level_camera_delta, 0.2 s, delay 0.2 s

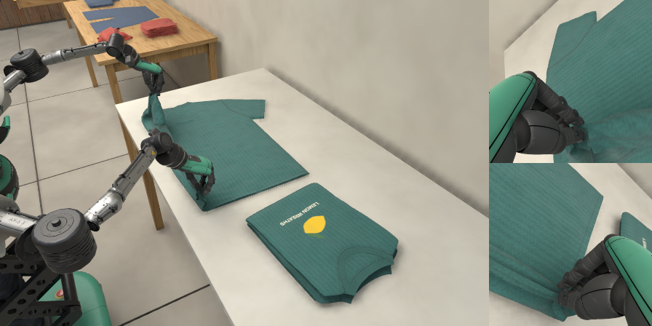R -156 723 851, 0 100 0, 89 0 46, 0, tips 14 40 125, 21 53 126, 3 51 125, -12 47 122, -28 49 109. L -357 628 1297, -1 100 -1, -88 -1 -47, 0, tips 15 -40 126, 22 -53 126, 3 -50 125, -12 -47 122, -27 -49 110. Base. Camera 793, -2 60 80, 100 4 0

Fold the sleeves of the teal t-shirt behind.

R510504505500500500501t505538480i498477489m502490495r500500500l500501500 L527514514500500500500t505461479i496523490m502509495r500500500l500500500 B500500500
